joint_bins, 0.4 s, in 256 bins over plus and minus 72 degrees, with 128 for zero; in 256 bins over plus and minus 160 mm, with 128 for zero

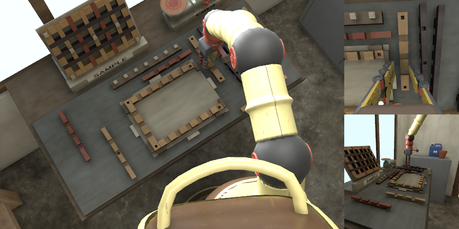R joints -2 39 35 74 0 33 -23, 660 22 83, 0 0 -100, 41 -91 0, 36. Torso joints 410. Camera 73 235 1479, 28 -3 -96, -15 -99 -1

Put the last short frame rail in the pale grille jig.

129 130 128 126 128 128 127 71 128
